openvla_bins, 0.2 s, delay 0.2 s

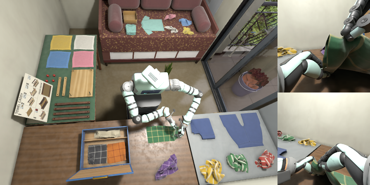R 369 337 1515, 57 55 61, 6 72 -70, 0, tips 10 36 103, 18 38 104, 3 44 106. L 384 439 1575, -75 56 35, -21 -71 68, 0, tips 12 -29 106, 16 -40 105, 4 -42 106. Base. Camera 1580, 9 -45 -89

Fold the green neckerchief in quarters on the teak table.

128 128 128 128 128 128 0 128 128 128 128 128 128 128 128 128 128 128 127 128 128 128 0 128 128 128 128 128 128 128 128 128 128 128 128
